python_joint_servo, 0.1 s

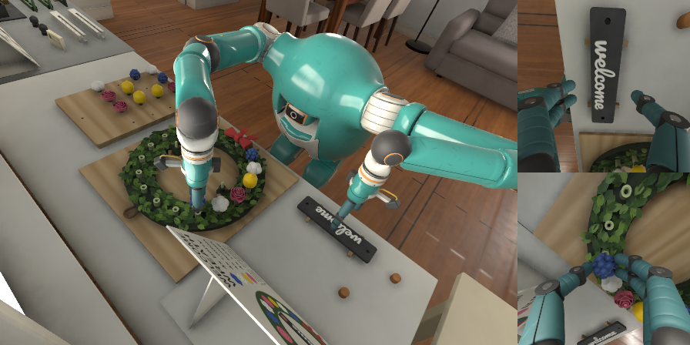R joints 134 23 -77 49 -82 97 4, 608 59 865, 0 1 -100, -63 -78 0, 29, tips 0 -23 145, 12 23 146, -12 23 147. L joints 139 114 -93 141 -72 89 55, 339 319 844, -1 0 -100, 100 2 -1, 80, tips 0 49 146, 12 -48 147, -12 -48 147. Torso joints 294. Base. Camera 855 368 1413, -57 -37 -74, -68 71 16
right.servo_j([2.337, 0.402, -1.339, 0.850, -1.425, 1.685, 0.076])
right.gripper.move(0.029)
right.move_thumb(0.000, -0.023, 0.145)
right.move_index(0.012, 0.023, 0.146)
right.move_middle(-0.012, 0.023, 0.147)
left.servo_j([2.424, 1.998, -1.626, 2.460, -1.255, 1.550, 0.967])
left.gripper.move(0.080)
left.move_thumb(0.000, 0.049, 0.146)
left.move_index(0.012, -0.048, 0.147)
left.move_middle(-0.012, -0.048, 0.147)
torso.move(0.294)
base.move(0.000, 0.000, 0.000)

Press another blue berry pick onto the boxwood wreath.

right.servo_j([2.311, 0.406, -1.345, 0.875, -1.436, 1.659, 0.088])
right.gripper.move(0.014)
right.move_thumb(0.000, -0.015, 0.143)
right.move_index(0.012, 0.016, 0.145)
right.move_middle(-0.012, 0.016, 0.145)
